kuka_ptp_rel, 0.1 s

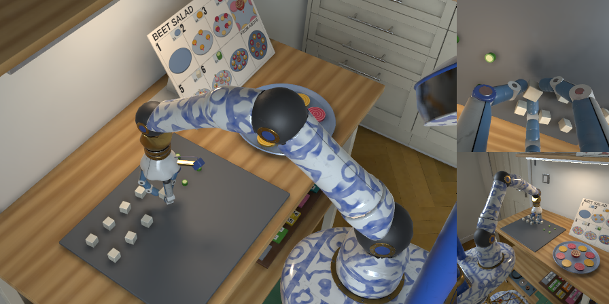R joints -22 36 -17 91 12 55 -88, 559 89 62, -1 0 -100, 2 100 0, 21, tips 0 -17 146, 17 9 146, -17 9 146. Torso joints 520. Base. Camera -30 672 1127, 38 -55 -75, -82 -57 0

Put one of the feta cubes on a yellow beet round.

PTP_REL {A1 1.26, A2 -1.24, A3 -0.11, A4 1.17, A5 -0.24, A6 0.01, A7 -1.41}
GRIP(5.9)
